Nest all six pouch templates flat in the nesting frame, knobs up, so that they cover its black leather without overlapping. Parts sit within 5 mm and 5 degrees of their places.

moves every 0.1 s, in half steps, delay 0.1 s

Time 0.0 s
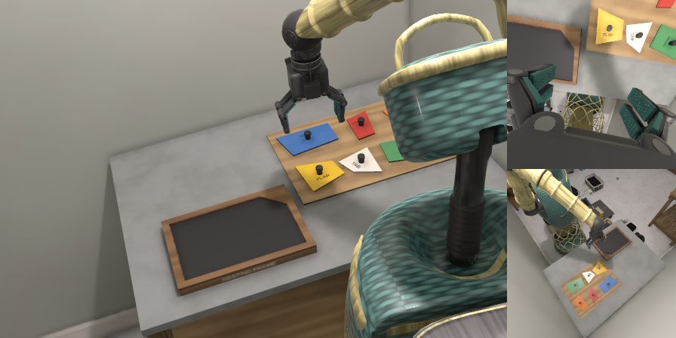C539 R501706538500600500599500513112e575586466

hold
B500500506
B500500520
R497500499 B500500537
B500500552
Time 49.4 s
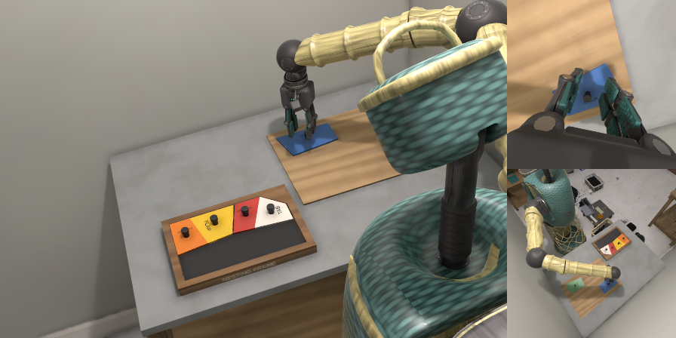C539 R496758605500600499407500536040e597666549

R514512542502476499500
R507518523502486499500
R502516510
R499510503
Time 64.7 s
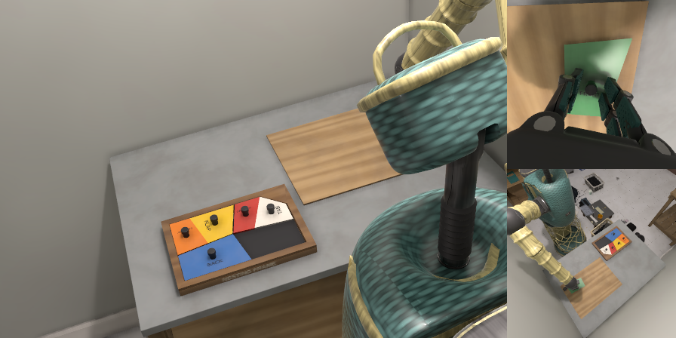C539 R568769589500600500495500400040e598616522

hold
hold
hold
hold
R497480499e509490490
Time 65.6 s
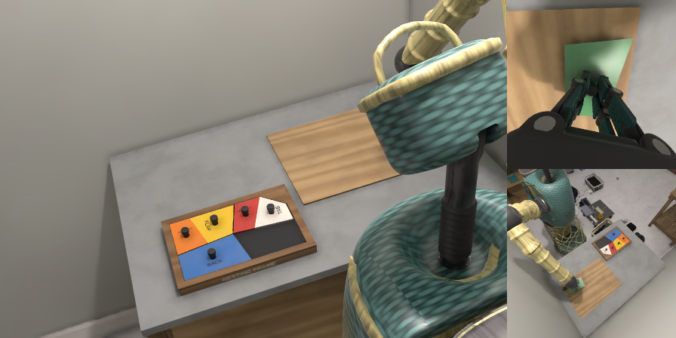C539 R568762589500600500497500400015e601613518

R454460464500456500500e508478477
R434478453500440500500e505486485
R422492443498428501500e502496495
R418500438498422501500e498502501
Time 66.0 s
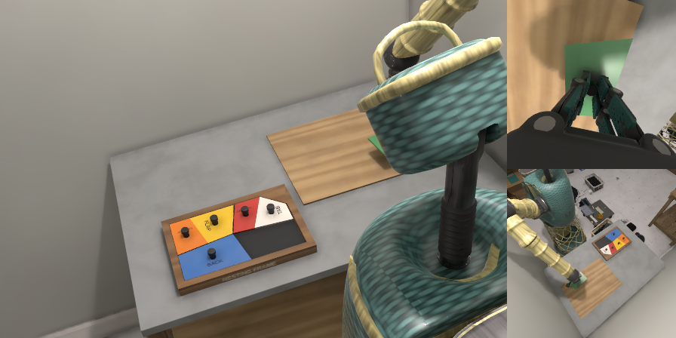C539 R558754582500600501528501404015e602607513

R415500437500420500500e498504505
R417498436500422500500
R417498436498422501500
R415500437498422501500e492512514
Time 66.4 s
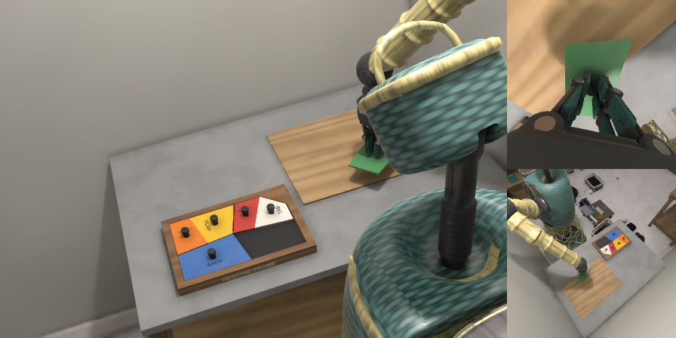C539 R540754568501600501577500436015e600607513

R415500437498420501500e491516516
R418500438499420503500e485518517
R417498436499422503500e481518518
R415498437500422500500e476520520
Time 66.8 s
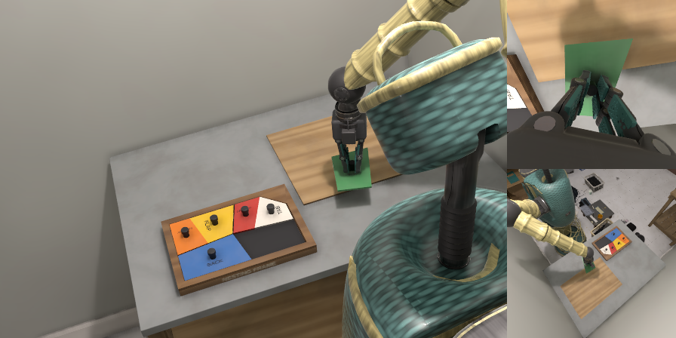C539 R520754553500600500600500498015e595611517

R416500438500422500500
R418500438498422501500
R417498436498422501500e466528524
R417498436498422501500e462530523
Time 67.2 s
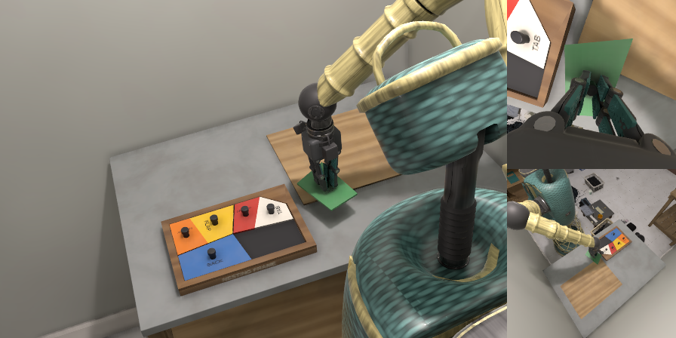C539 R504754541501600500588499547015e589614520

R416500438498422501500e456532524
R416500438499422503500e450532522
R418500438499422503500e449532518
R426500443500430500500e450532515
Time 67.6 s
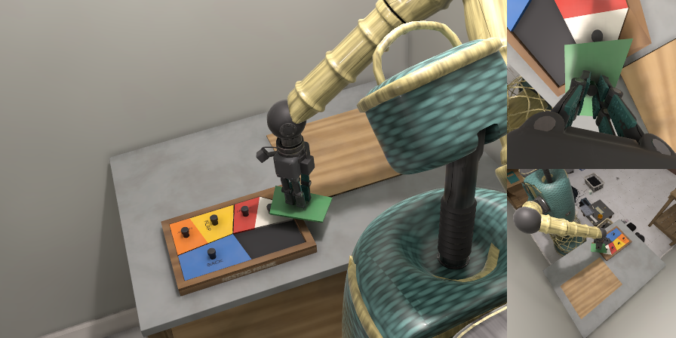C539 R486754528500600500547500588015e579621525

R436502452500440500500
R449508462499452503500
R462518470499464503500
R477524481500478500500
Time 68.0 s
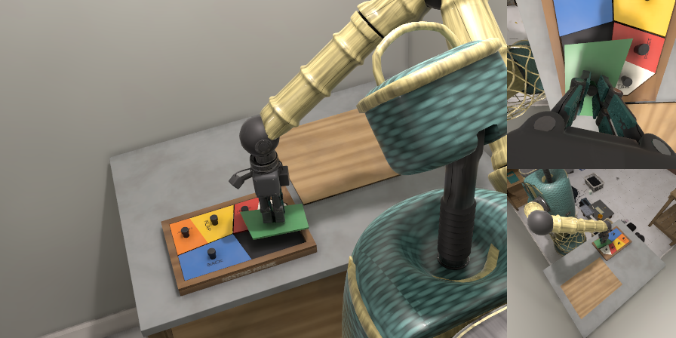C539 R472755517500600500502500600015e569627527

R487524490500488500500
R494518496
R500514500e497512508
R500512500
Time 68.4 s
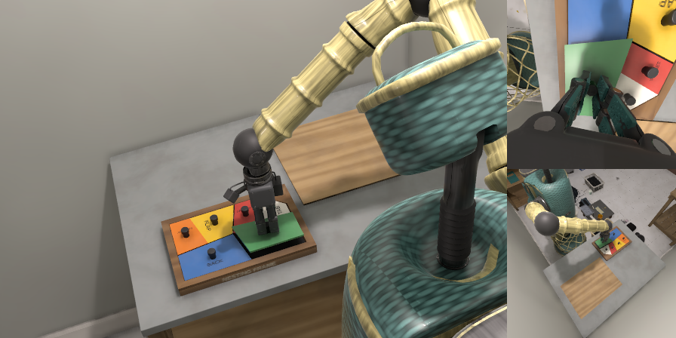C539 R468760514500600500491500600015e564630528

R500510500
hold
R500502500
R500502500
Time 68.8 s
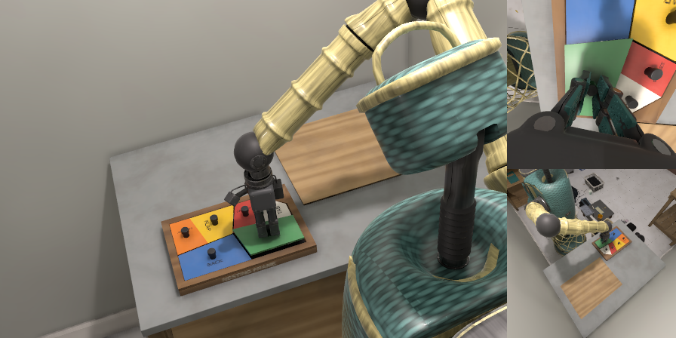C539 R468762514500600500491500600015e563631529

hold
hold
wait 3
R501500497
R501502497501498502500
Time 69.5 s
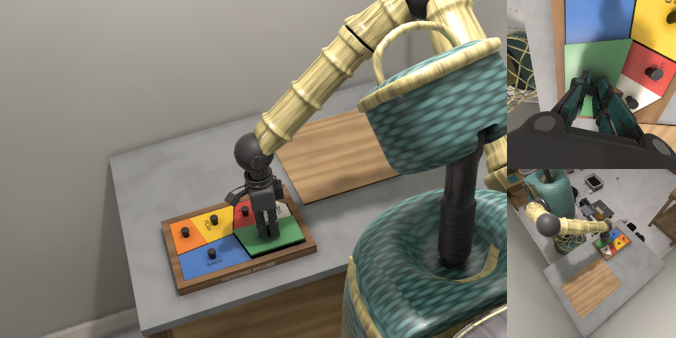C539 R468762514500600500491500600015e563631529

R499506498
R500510500
R500512500
R500512500
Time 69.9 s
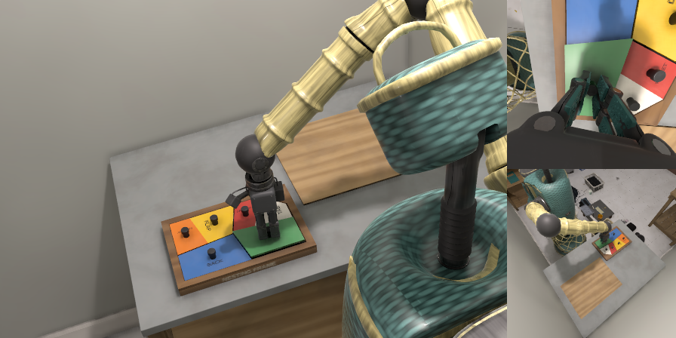C539 R468764514499600500490500600015e562632530

R502508499
R502504499
R501502497
R501502497
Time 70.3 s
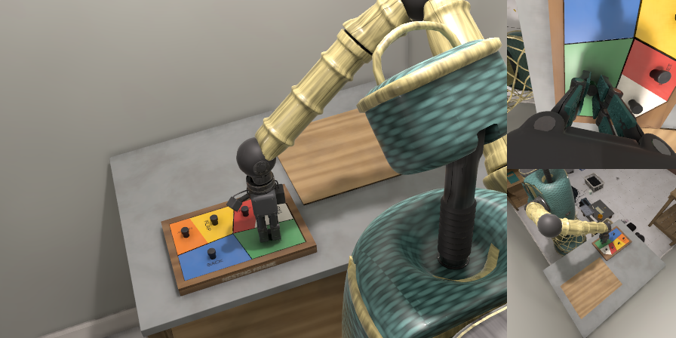C539 R469766514499600500490500600015e562632530

hold
hold
hold
R501502497500500500518
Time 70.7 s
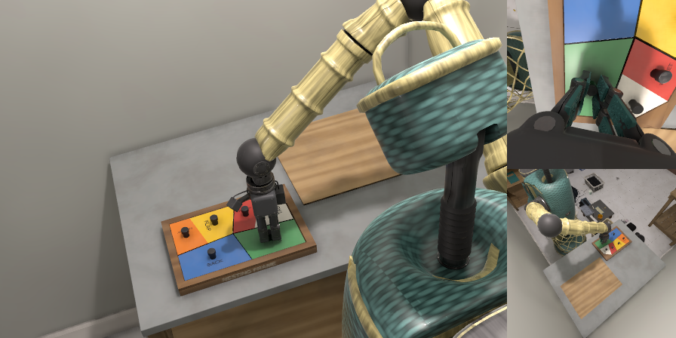C539 R469766514499600500491499600015e562632530

hold
hold
hold
R500492500500500500507
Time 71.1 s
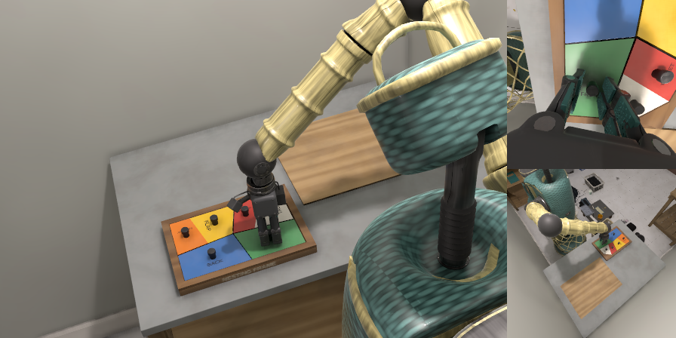C539 R469766514499600500491499600033e561632529

R500478500
R500456500e522486496
R500434500e531476492
R500416500e536468488
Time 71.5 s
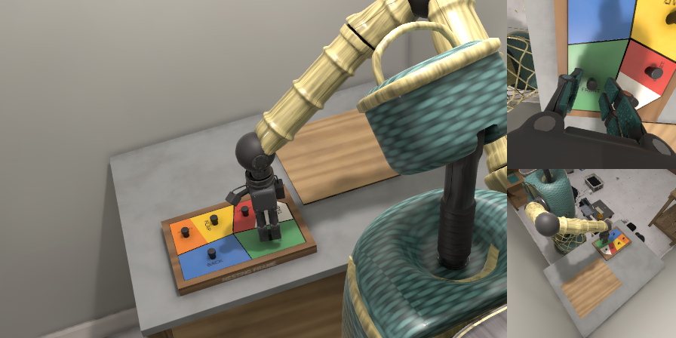C539 R469759514499600501491499600041e564630529

R499404498e540462482
R499408498e538466481
R500422500e530472484
R498444501e520482490
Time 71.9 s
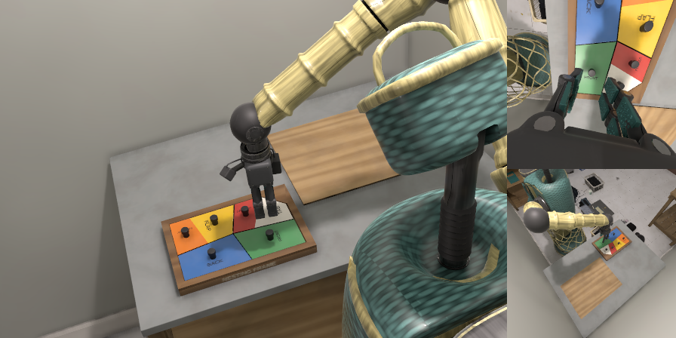C539 R469740514499600501491499600040e572623525

R498466501
R498484501
R500494500
hold
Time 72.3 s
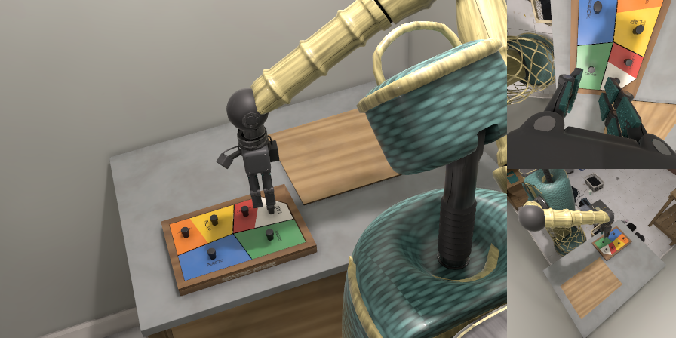C539 R469733514499600501491499600040e575620523

R500500500
hold
hold
hold
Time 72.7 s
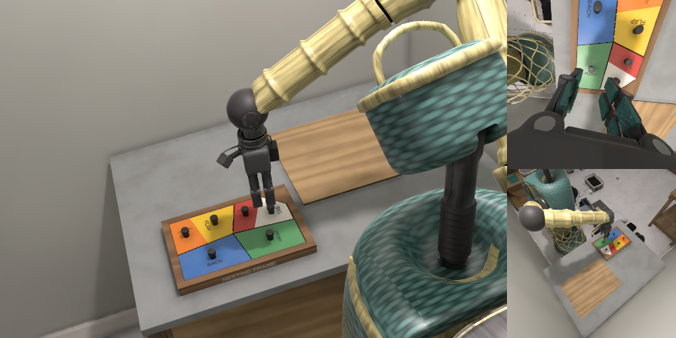C539 R469733514499600501491499600040e575620523

hold
hold
hold
hold
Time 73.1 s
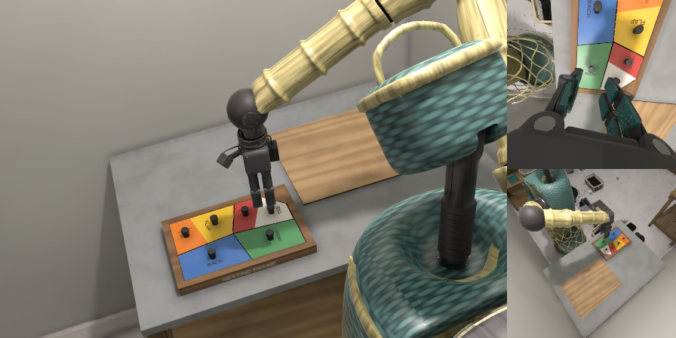C539 R469733514499600501491499600040e575620523

done
